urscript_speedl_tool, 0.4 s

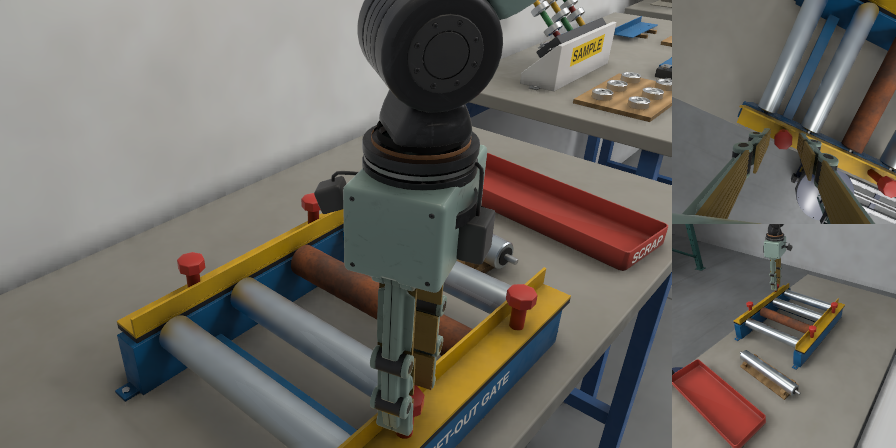R 68 456 459, 1 100 0, 44 -1 90, 54. Base. Camera 611, 0 51 86, 100 1 0

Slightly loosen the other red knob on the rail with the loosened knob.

speedl(in_tool([0.001, -0.001, 0.009, 0.01, 0.00, 0.09]), a=5)
rq_move(245)
set_base([0.000, 0.000, 0.000])
